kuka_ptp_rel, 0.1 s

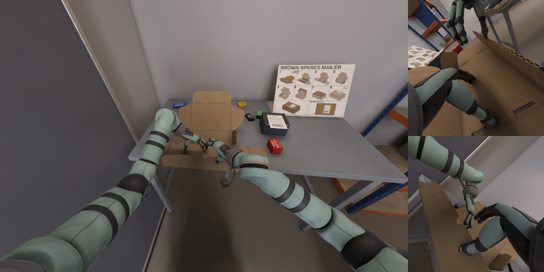R joints 55 23 -46 105 34 -57 47, 535 91 81, 37 38 -85, 59 60 53, 61, tips 13 2 105, 18 76 105, 4 76 105. L joints 57 21 6 64 102 -127 -15, 591 189 14, -11 -7 -99, -24 97 -4, 81, tips 13 11 103, 18 -89 104, 3 -91 105. Torso joints 190. Base. Head 14 31. Camera 179 22 497, 72 21 -66, 24 -97 -5

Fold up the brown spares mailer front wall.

R: PTP_REL {A1 1.63, A2 -0.36, A3 -0.41, A4 -3.02, A5 2.14, A6 0.32, A7 -1.00}
R: GRIP(45.3)
L: PTP_REL {A1 -0.03, A2 0.00, A3 -0.02, A4 0.10, A5 0.04, A6 -0.04, A7 0.08}
